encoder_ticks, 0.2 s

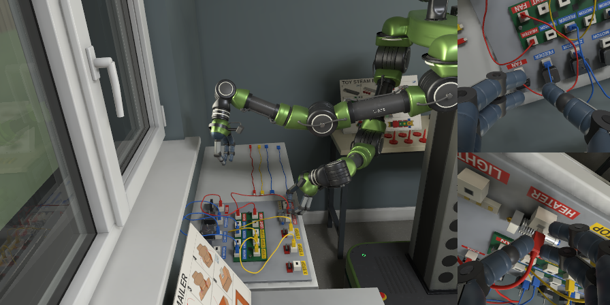R joints -57 35 67 117 99 112, 557 216 61, 53 1 -85, -47 84 -28, 9, tips 0 -8 144, 12 23 147, -12 12 144. L joints -8 70 44 140 101 59, 784 194 265, -7 3 -100, 42 91 0, 16, tips 0 17 145, 12 -16 146, -12 -16 146. Torso joints 491. Base. Camera 685 1401 877, 6 -90 -44, -100 -3 -8
1401,2447,2810,3375,3170,3317,9,0,-8,144,12,23,147,-12,12,144,1954,2841,2546,3637,3195,2724,16,0,17,145,12,-16,146,-12,-16,146,491,0,0,2048

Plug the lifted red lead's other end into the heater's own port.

1401,2446,2802,3377,3167,3325,0,0,9,136,12,23,147,-12,-12,132,1954,2842,2546,3637,3195,2724,16,0,17,145,12,-15,146,-12,-16,147,491,0,0,2048
